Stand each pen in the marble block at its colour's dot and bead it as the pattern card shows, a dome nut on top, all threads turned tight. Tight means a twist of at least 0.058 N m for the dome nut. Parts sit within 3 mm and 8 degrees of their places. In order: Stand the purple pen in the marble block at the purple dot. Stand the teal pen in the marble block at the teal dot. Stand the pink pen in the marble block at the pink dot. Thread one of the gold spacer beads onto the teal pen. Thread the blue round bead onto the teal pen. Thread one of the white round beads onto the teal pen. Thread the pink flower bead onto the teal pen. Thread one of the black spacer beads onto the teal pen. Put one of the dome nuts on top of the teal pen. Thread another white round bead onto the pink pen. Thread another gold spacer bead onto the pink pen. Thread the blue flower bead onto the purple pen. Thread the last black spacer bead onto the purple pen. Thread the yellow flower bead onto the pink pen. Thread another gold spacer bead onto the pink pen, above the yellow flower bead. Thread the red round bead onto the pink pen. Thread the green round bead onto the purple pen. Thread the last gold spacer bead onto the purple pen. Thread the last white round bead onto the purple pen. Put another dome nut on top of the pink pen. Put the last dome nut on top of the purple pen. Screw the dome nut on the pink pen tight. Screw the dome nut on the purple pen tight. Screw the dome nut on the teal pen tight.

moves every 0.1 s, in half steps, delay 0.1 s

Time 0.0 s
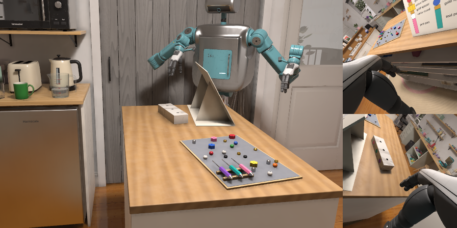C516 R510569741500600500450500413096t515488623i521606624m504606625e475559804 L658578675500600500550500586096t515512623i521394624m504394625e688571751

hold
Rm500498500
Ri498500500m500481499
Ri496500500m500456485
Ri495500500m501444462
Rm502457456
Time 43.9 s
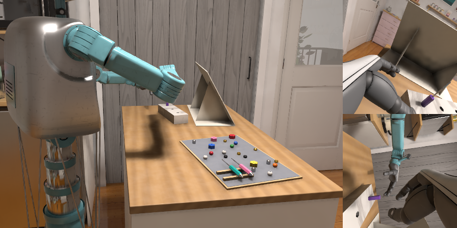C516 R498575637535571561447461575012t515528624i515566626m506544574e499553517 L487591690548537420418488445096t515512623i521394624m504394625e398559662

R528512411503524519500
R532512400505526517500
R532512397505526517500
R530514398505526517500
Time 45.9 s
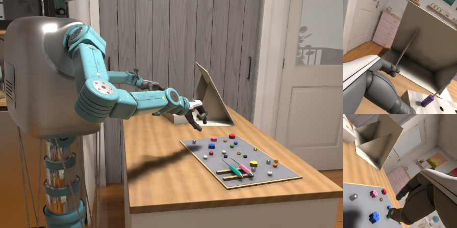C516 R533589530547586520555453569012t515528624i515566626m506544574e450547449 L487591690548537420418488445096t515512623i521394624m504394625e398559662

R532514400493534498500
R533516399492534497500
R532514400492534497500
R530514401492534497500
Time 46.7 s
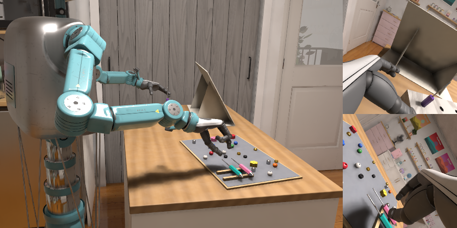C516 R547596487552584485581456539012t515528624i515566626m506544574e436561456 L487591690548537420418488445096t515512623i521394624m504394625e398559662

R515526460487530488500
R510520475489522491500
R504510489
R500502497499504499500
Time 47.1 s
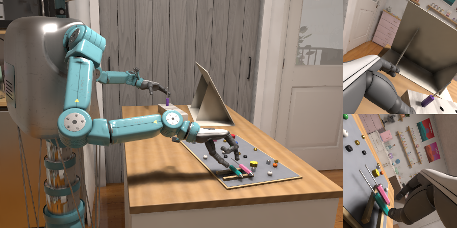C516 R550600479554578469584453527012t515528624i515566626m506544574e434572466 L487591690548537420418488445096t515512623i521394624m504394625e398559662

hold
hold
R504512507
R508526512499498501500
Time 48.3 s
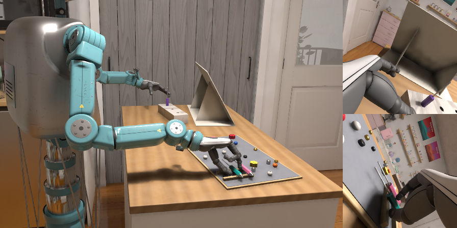C516 R553608482554578468584453528011t515529624i515566626m506544574e437576471 L487591690548537420418488445096t515512623i521394624m504394625e398559662

hold
Rt501502501i500496500
Rt500504500i500494500
Rt500504500i500494500
Rt500505500i500493500
Rt500505500i501494500
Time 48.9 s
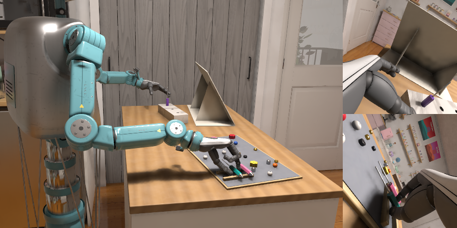C516 R553608482554578468584453528004t515533624i515560626m506544574e437576471 L487591690548537420418488445096t515512623i521394624m504394625e398559662

Ri501493500
Rt501502499i501496498
Rt501506498i501492497m500500499
Rt501510496i502489495m500500497
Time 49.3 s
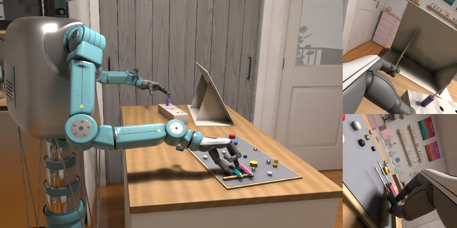C516 R553608482554578468584453528002t515533625i516557626m506544574e437576471 L487591690548537420418488445096t515512623i521394624m504394625e398559662

Rt501512496i502489496
Rm500500497
Rt501511497m500500497
Rt501510497m500500497
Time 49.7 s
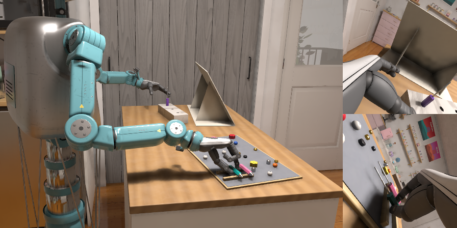C516 R553608482554578468584453528001t515534624i516557626m506544571e437576471 L487591690548537420418488445096t515512623i521394624m504394625e398559662

Rm500500497
hold
R500498500m500500497
R496492498
R492482497
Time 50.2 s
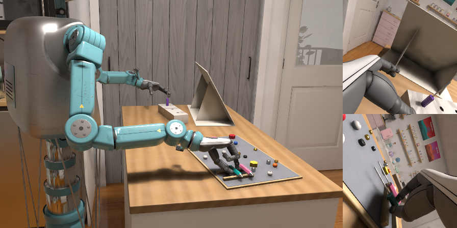C516 R553607482554578468584453528001t515534624i516557626m506544567e437576471 L487591690548537420418488445096t515512623i521394624m504394625e398559662

R483468499m500500497
R477456510504500502500
R475456541514500507500
R476464572522500510500
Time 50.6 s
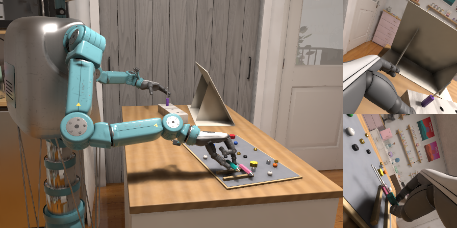C516 R549600483553579470585454526001t515534624i516557626m506544564e434573467 L487591690548537420418488445096t515512623i521394624m504394625e398559662

R477472592526502512500e513512515
R477474598529502512500
R475474599530502513500
R474476598529500512500
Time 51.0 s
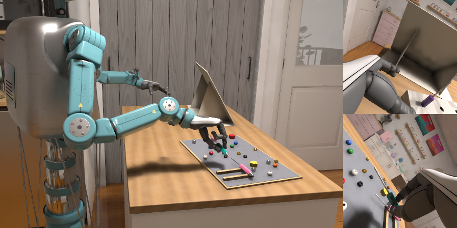C516 R543594503546588486589457517001t515534624i516557626m506544564e437577473 L487591690548537420418488445096t515512623i521394624m504394625e398559662

R477482598528498513500
R478486599526498514500
R477490601525496513500
R475492599525496513500
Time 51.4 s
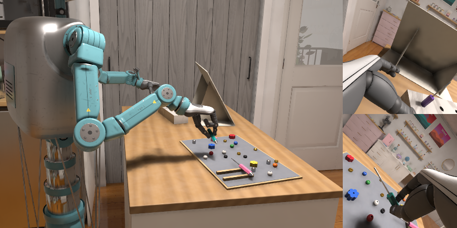C516 R537591525537593504592463509001t515534624i516557626m506544564e442583483 L487591690548537420418488445096t515512623i521394624m504394625e398559662

R475492599526496512500
R475494599526496512500
R475494599525496513500e515516559
R477494601525496513500
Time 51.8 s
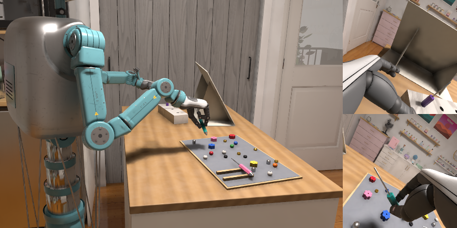C516 R531589547528593522595470506001t515534624i516557626m506544564e445587496 L487591690548537420418488445096t515512623i521394624m504394625e398559662

R477494601522494513500t502511497m500501499
R475494599521492511500e524502540
R475494599521490511500e528498529
R475496599522490513500e531496526
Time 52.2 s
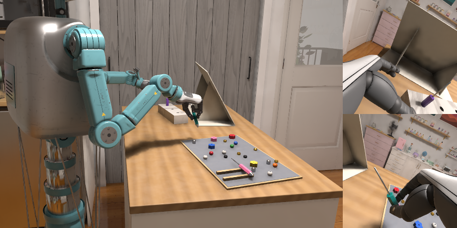C516 R526588569518591538597478506001t515534624i516557626m506545563e449588506 L487591690548537420418488445096t515512623i521394624m504394625e398559662

R477496601522490513500e535494525
R477494601521492511500e532494530
R477494601519490513500e530492534
R477494601518488511500e533490535
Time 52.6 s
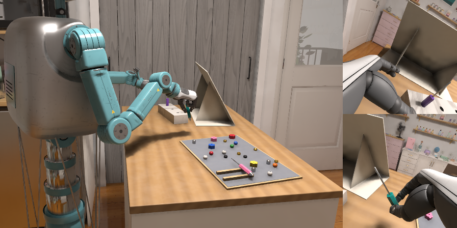C516 R520587591507585552599486510002t515534624i516557626m506545563e456587514 L487591690548537420418488445096t515512623i521394624m504394625e398559662

R477494601518488511500e539486532
R475496602516488510500e542484532
R477496601516488510500e539482538
R477494601516486510500e542476538
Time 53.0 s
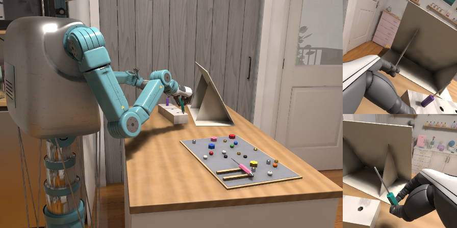C516 R514585613496579562598492517002t515534624i516557626m506545563e464584522 L487591690548537420418488445096t515512623i521394624m504394625e398559662

R475496602515486511500e544472538
R477504601515486511500e541470541
R477512601515484511500e543466539
R478518596514482509500e536466543
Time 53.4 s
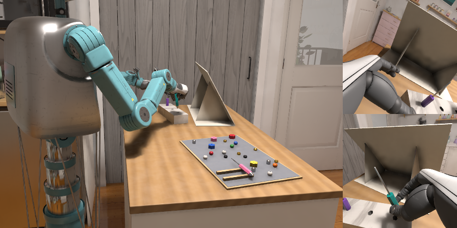C516 R508585635483571569596498526002t515534624i516557626m506545563e473577531 L487591690548537420418488445096t515512623i521394624m504394625e398559662

R484520578511484506500e517476541
R489518557510488505500
R494510532
hold
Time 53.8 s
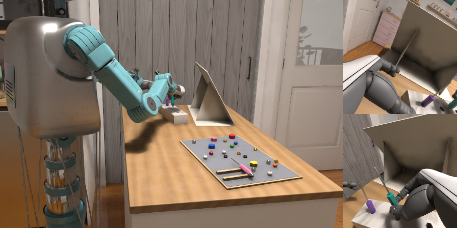C516 R504589650472565571593500536002t515534624i516557626m506545563e475573538 L487591690548537420418488445096t515512623i521394624m504394625e398559662

hold
hold
hold
R501508501498498504500
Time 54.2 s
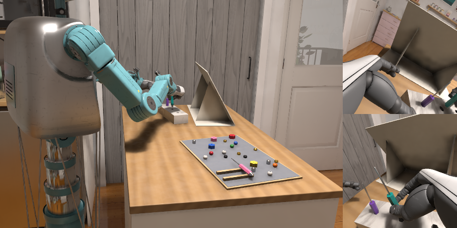C516 R504589651472564571593500536002t515534624i516557626m506545563e475573538 L487591690548537420418488445096t515512623i521394624m504394625e398559662

R503516503496496504500
R503516503490498501500
R501514501485500498500
R499510501485500495500
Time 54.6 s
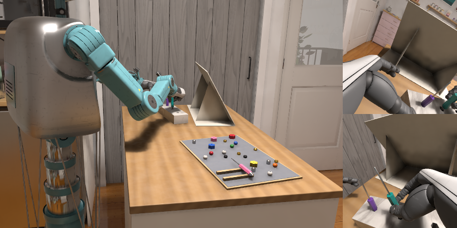C516 R504592651471569566593503537002t515534624i516557626m506545563e476572540 L487591690548537420418488445096t515512623i521394624m504394625e398559662

R500510500486500493500
R499508499492500497500
R500504500
R500502500
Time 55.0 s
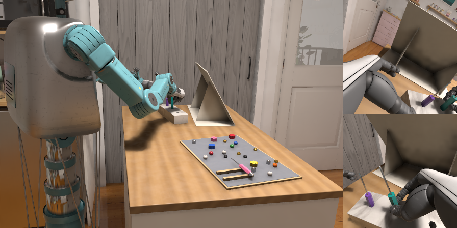C516 R504594651473574562593503537002t515534624i516557626m506545563e476571542 L487591690548537420418488445096t515512623i521394624m504394625e398559662

R500502500504500502500
R500504497515500505500
R502504496525500510500
R502504496530500513500
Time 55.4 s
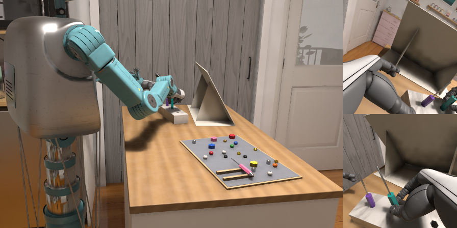C516 R504594651470566569593503538002t516534624i516557626m506545563e475573539 L487591690548537420418488445096t515512623i521394624m504394625e398559662

R500506497532500512500
R500506497526500509500
R502504496519500507500
R502504496511500504500
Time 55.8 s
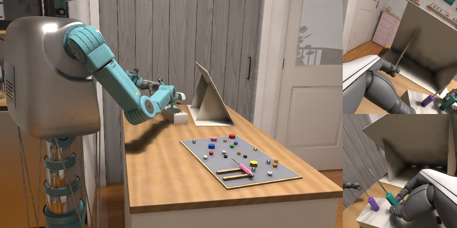C516 R504595651465550580592503538002t515534624i516557626m506545563e473576535 L487591690548537420418488445096t515512623i521394624m504394625e398559662

R501504499504500502500
R501504499
R500504497
R502506496
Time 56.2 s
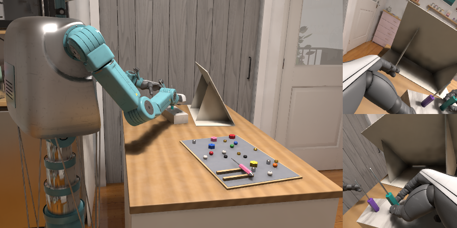C516 R505596650465548581592503538002t515534624i516557626m506545563e473576534 L487591690548537420418488445096t515512623i521394624m504394625e398559662

R502504496
hold
hold
Rt503511497i501490497
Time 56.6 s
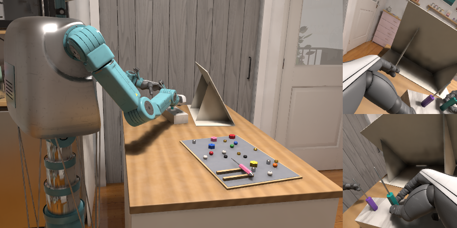C516 R505596650465548581592503538002t515534624i516557626m506545563e473576533 L487591690548537420418488445096t515512623i521394624m504394625e398559662

hold
R500502500
R500506500
R499510499
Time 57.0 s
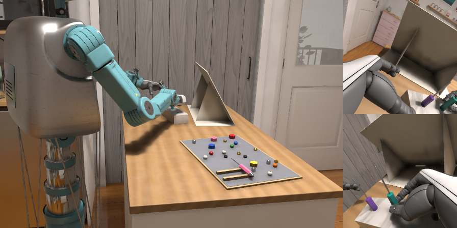C516 R505597650465548581592503538001t516535624i516558626m506545563e473576533 L487591690548537420418488445096t515512623i521394624m504394625e398559662

R499514499
R501516499
R500514500
R500510500
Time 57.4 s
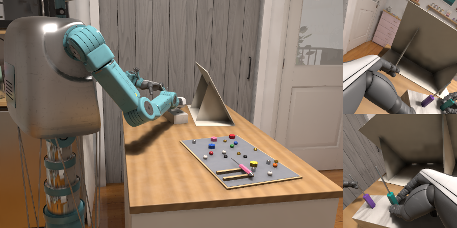C516 R505599649465548581592503538001t516535624i516558626m506545563e473576533 L487591690548537420418488445096t515512623i521394624m504394625e398559662

hold
hold
hold
Rt501505498i501494498
Rt499500500i500500501
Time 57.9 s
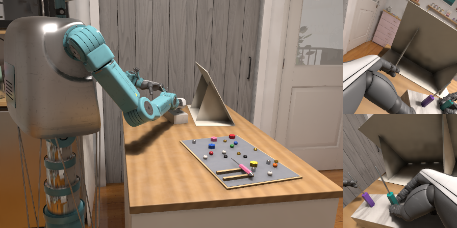C516 R505600649465548581592503538001t516535624i516558626m506545563e473577534 L487591690548537420418488445096t515512623i521394624m504394625e398559662

Rt500499500i500501500
Rt500499500i500502500
Rt501498500i500502499
Rt500497500i499503500
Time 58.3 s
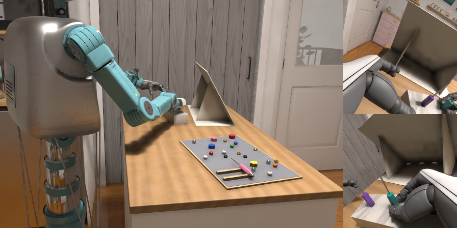C516 R505600649465548581592503538005t516533624i516560626m506545563e473577533 L487591690548537420418488445096t515512623i521394624m504394625e398559662

Rt500493500i499507499m500499504
Rt499495500
Rt499498500i500504499m500499508
Rm500500505
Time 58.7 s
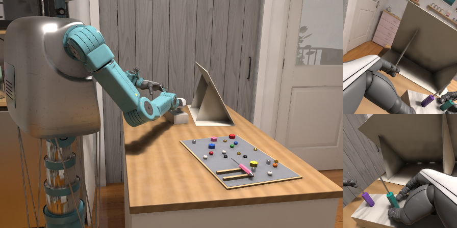C516 R505600649465548581592503538012t516527624i515566625m506544567e473577533 L487591690548537420418488445096t515512623i521394624m504394625e398559662

R504492489m500500504
R512480468m500500502
R518462457m500500502e524494455
R517440461m500500502
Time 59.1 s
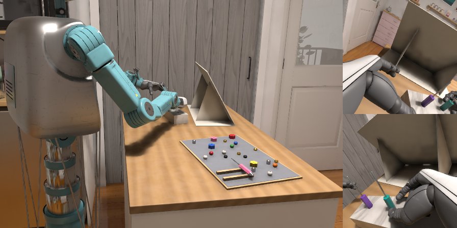C516 R507596644465548581592503538012t515528624i515566625m506544571e475576528 L487591690548537420418488445096t515512623i521394624m504394625e398559662

R512424471m500500502
R509418474m500500502
R510430472491494492500
R512452468474484477500
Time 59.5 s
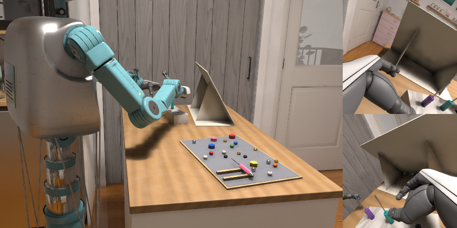C516 R510580638465551579592502539012t515528624i515566625m507544574e481573522 L487591690548537420418488445096t515512623i521394624m504394625e398559662

R512474465462474467500
R512488462458470462500
R512492460457470461500
R513494457456472462500
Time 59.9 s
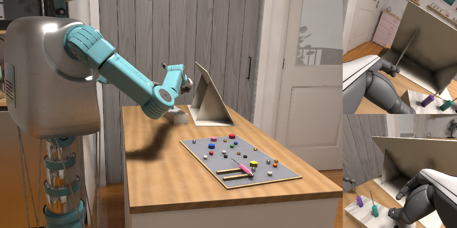C516 R513578629470579553581492558012t515528624i515566625m507544574e493561519 L487591690548537420418488445096t515512623i521394624m504394625e398559662

R511494458456472462500
R511498458456472462500
R514500450455468465500e530448492
R518504433455464470500
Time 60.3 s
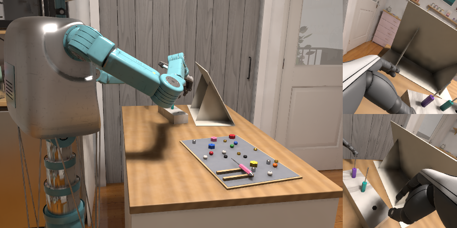C516 R516578618488597520564493576012t515528624i515566625m507544574e500551518 L487591690548537420418488445096t515512623i521394624m504394625e398559662

R525508417455462476500
R527514407456460480500
R527516404454458482500
R526516402453458480500
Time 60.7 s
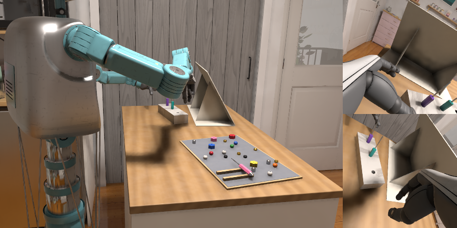C516 R522581597504599486540511591012t515528624i515566625m507544574e503542511 L487591690548537420418488445096t515512623i521394624m504394625e398559662

R526516402454458482500
R526518402454456484500
R529518400455454489500
R529518397456452496500
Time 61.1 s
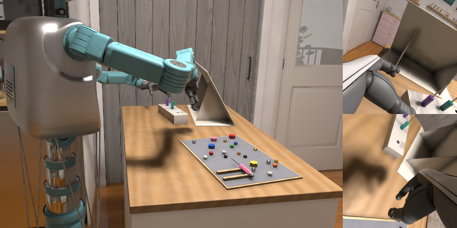C516 R529584575525588460512538592012t515528624i515566625m507544574e504537502 L487591690548537420418488445096t515512623i521394624m504394625e398559662

R529520394456452502500
R528520393456452504500
R531518393456452504500
R529520391456452504500
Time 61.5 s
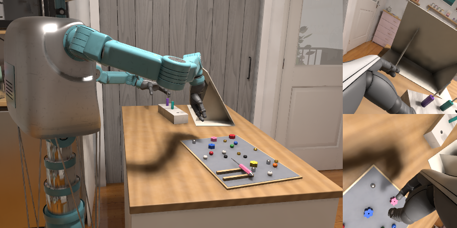C516 R536587552542573446481565574012t515528624i515566625m507544574e503534494 L487591690548537420418488445096t515512623i521394624m504394625e398559662

R529520391457452509500e491482463
R531518387462452518500e491480463
R533516386464452526500
R534518384467452529500
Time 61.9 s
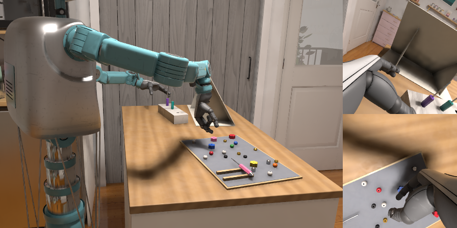C516 R544591527554563444452578540012t515528624i515566625m507544574e501530485 L487591690548537420418488445096t515512623i521394624m504394625e397559662

R533518386467454529500
R531518387467454529500
R529520394467454532500
R528526405471454536500
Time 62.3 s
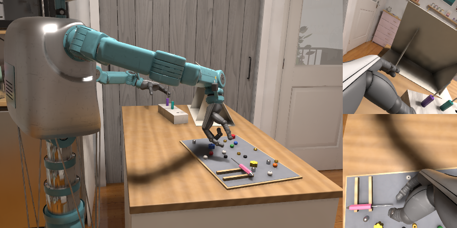C516 R551595504559562448428569502012t515528624i515566625m507544574e499529481 L487591690548537420418488445096t515512623i521394624m504394625e397559662

R523528423476460537500
R518526442481466536500
R511518464486476526500
R507508486
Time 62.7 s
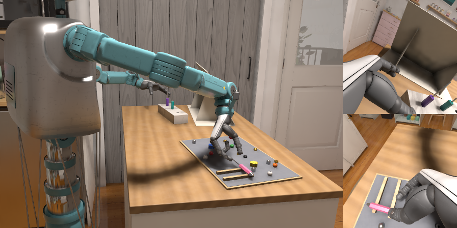C516 R555601491555569453416548473012t515528624i515566625m507544574e499531483 L487591690548537420418488445096t515512623i521394624m504394625e397559662

hold
hold
hold
R508508491
R517514480
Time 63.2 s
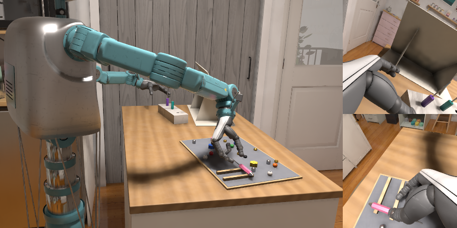C516 R555601490555569453416547472012t515528624i515566625m507544574e500532483 L487591690548537420418488445096t515512623i521394624m504394625e397559662

R519518476
R518518478
R515518487
R512518495
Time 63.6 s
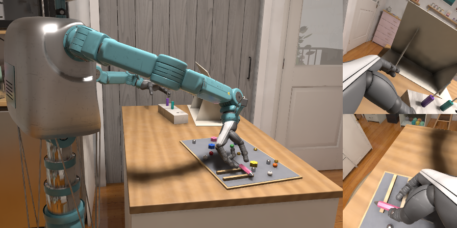C516 R559605485554569453416547473012t515528624i515566625m507544574e500534486 L487591690548537420418488445096t515512623i521394624m504394625e397559662

R511518501
R510516502
R505510503
R501504501
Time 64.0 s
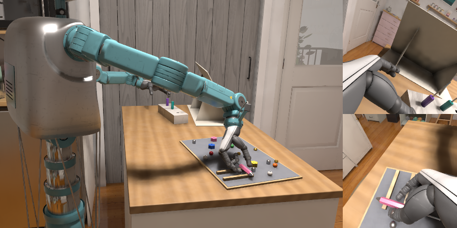C516 R561608486554569453416547472011t515528624i516565625m507544574e501536489 L487591690548537420418488445096t515512623i521394624m504394625e397559662

hold
hold
Rt500505500i500497501
hold
Rt500505500i500497500
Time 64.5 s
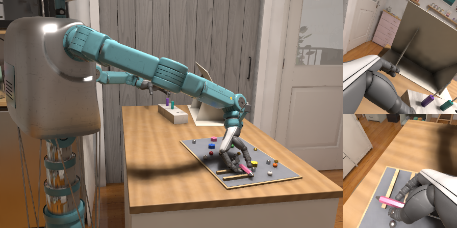C516 R561608486555569453416547472007t515531624i516563626m507544574e501536489 L487591690548537420418488445096t515512623i521394624m504394625e397559662

R500502500501500501500t500505500i500494500
Rt500504500
Rt500505500i500495500
Rt500503499i500497499
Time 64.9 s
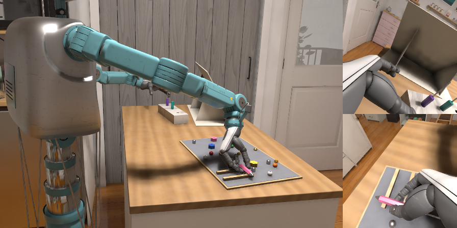C516 R561609486554570453416547473002t515534625i516559626m507544574e501536489 L487591690548537420418488445096t515512623i521394624m504394625e397559662

Rt500507497i501494497m500500498
Rt501511496i502490496m500500497
hold
Rm500500497
Rm500500497
